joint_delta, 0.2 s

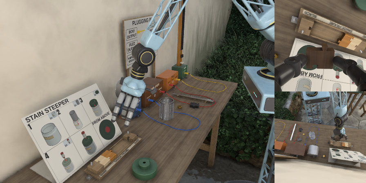R joints -11 35 7 113 -17 15 -58, 717 194 190, 29 8 -95, 0 100 8, 49, tips 0 -38 175, 30 95 176, 0 35 178, -30 94 176. Torso joints 649. Camera 452 1069 690, 21 -89 -40, -97 -22 -3

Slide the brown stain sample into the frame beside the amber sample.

R538540561449449563389486t500520494i500500500m500470490r500500500
